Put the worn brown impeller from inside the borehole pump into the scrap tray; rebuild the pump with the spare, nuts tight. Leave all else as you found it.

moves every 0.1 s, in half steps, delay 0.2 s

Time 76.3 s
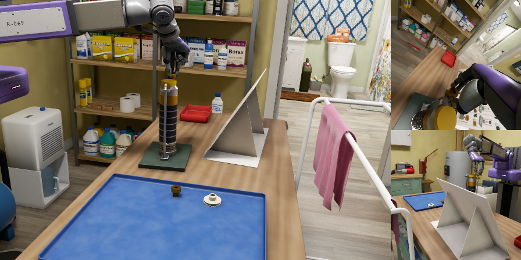C520 R483551536501600500526500597019t514530622i523565622m506564623r492529564l483531557e454504506

hold
hold
R499498499500502500500t500507498i500497500m500496499r500500499
R497498500500510500500t500499500i500499500m499500500r500501500l499500500
R497498500500536500500i500501500m500501500r499500500l500500499
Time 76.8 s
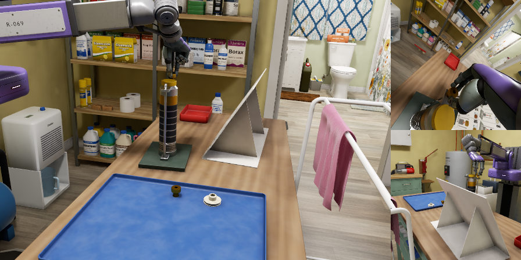C520 R483551536500600500525500597019t514530622i523565622m506564623r492529564l483531557e455504506

R499498499500568500500r499500500l501500500
R497498497500592500500t501500500i500502500m501501500r500499500l501500500
R496498499500606500500m500501500
R496498499499612499500t500496500i500505500m500505500l500500501
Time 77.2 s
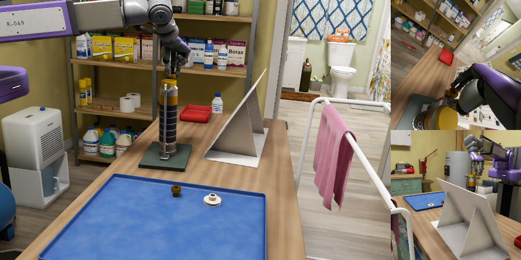C520 R483551536499600500555501584023t514528622i524566623m506566623r492529565l483531556e444505509

R497498500500614497500i500506500m500506500r500500504l500500506
R499498499500616497500t500496499r499502509l500500510
R499496499499616499500t501498500m500502500l500500506
R500496500497616497500i500499500r499501504l500501508
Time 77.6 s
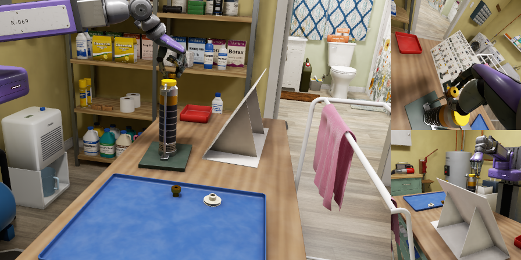C520 R483552536499600501598501521032t514525622i524572623m506571623r492528567l483531559e432505522

R500496500496614499500r500501503l500501506
R499498499497614500500r500501503
R500498497497616500500r500501503
R501498499497616500500l500501502
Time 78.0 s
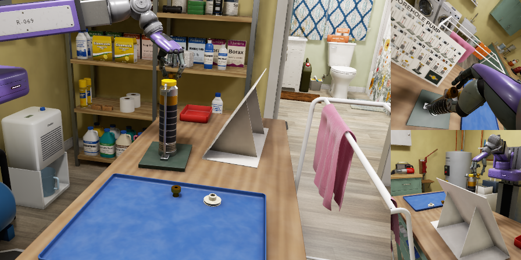C520 R483551536499600501583501444034t515523622i524572623m506572623r491531576l482531568e436504540

R500498500499612501500l500501502
R499498499499606501500
R497498497497588503500
R499498499497554503500
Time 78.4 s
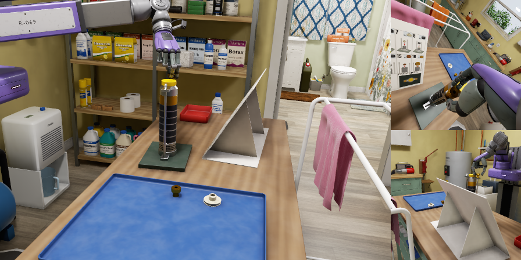C520 R483551536501600501518501402033t515523622i524571623m506572623r491531578l482532570e453504552

hold
hold
R497498497501502501500
hold
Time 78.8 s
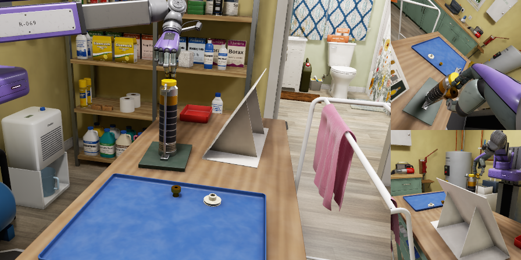C520 R483551536500600500485500401033t515523622i524571623m506572623r491531578l482532570e460504554

R499498499500500500500
Rt500504500i500498501m500496500
Rt500508500i500495501m500492500
Rt500505500i500493500m500494500
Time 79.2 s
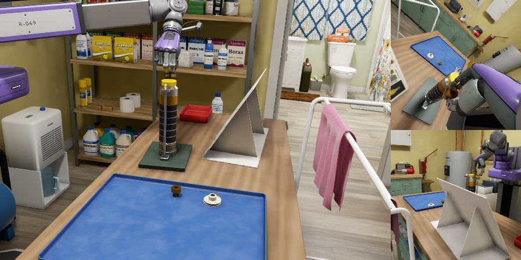C520 R483551536500600500485500401033t515523622i524571623m506572623r491531578l482532570e460504554

Rt500505500i500493499m500494500
Rt500502499m500499499
Rt501508497i499495499m500496498r500499498l501500499
Rt501514495i499492498m500494497r500499496l501499496
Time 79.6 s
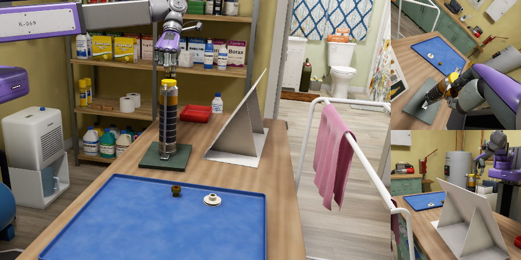C520 R483551536500600500485500401021t515528622i524565623m506565623r491531578l482532570e460504554

Rt501515494i499491498m500493497l502499496
R497498497500482500500t501515495r500499496l502499496
R497498497500450500500r500499496l502500496
R497496497500418500500r500499496l501499496
R497496497501398499500m500494498r500499496l501499496
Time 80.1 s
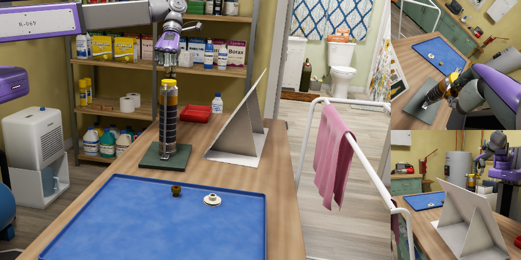C520 R483552536500600500494500400019t515530621i524564623m506564622r492530574l483531565e456504553

R497498497501388499500r500499496l500499496
R497498497501386499500
R499496499501384499500r500499496
R499496499501384499500r500499496l500501498
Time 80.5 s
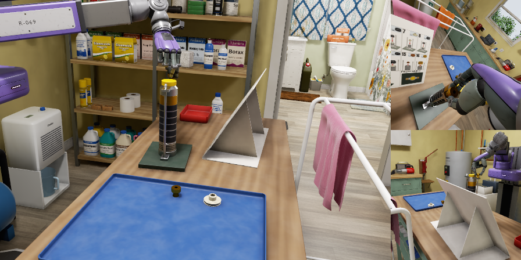C520 R483552536499600500561501420019t515530621i524564623m506564622r492529570l484530560e439504543

R497498497501384499500
R497498497503386497500t502514496r500500496
R497498497503384497500
R499498499503384497500
